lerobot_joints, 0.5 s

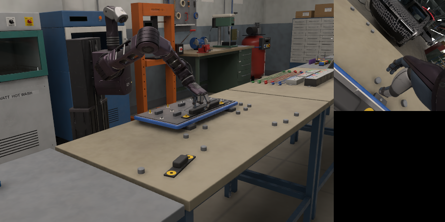R joints 123 32 -135 119 64 -66 118, 504 -141 101, 2 2 -100, 90 -44 0, 44, tips 12 11 105, 20 68 106, 6 68 105, -8 34 55, -18 33 50. Torso joints 628. Base. Camera 611 -1561 468, -18 95 -26, 98 18 -3
{"j1.pos": 122.7, "j2.pos": 32.4, "j3.pos": -134.9, "j4.pos": 118.8, "j5.pos": 63.6, "j6.pos": -66.4, "j7.pos": 118.3, "grip.pos": 55, "thumb_x.pos": 12.3, "thumb_y.pos": 10.9, "thumb_z.pos": 104.8, "index_x.pos": 19.6, "index_y.pos": 67.9, "index_z.pos": 105.6, "middle_x.pos": 5.7, "middle_y.pos": 68.0, "middle_z.pos": 105.4, "ring_x.pos": -8.0, "ring_y.pos": 34.2, "ring_z.pos": 55.3, "little_x.pos": -17.6, "little_y.pos": 32.5, "little_z.pos": 50.2, "t1.pos": 628.1, "forward.pos": 0.0, "left.pos": 0.0, "turn_left.pos": 0.0}

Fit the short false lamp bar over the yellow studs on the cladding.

{"j1.pos": 119.6, "j2.pos": 63.8, "j3.pos": -129.0, "j4.pos": 119.4, "j5.pos": 56.5, "j6.pos": -66.5, "j7.pos": 88.3, "grip.pos": 56, "thumb_x.pos": 12.3, "thumb_y.pos": 10.3, "thumb_z.pos": 104.8, "index_x.pos": 19.6, "index_y.pos": 68.0, "index_z.pos": 105.6, "middle_x.pos": 5.7, "middle_y.pos": 68.1, "middle_z.pos": 105.4, "ring_x.pos": -8.0, "ring_y.pos": 34.3, "ring_z.pos": 55.5, "little_x.pos": -17.4, "little_y.pos": 32.5, "little_z.pos": 50.3, "t1.pos": 627.7, "forward.pos": 0.0, "left.pos": 0.0, "turn_left.pos": 0.0}
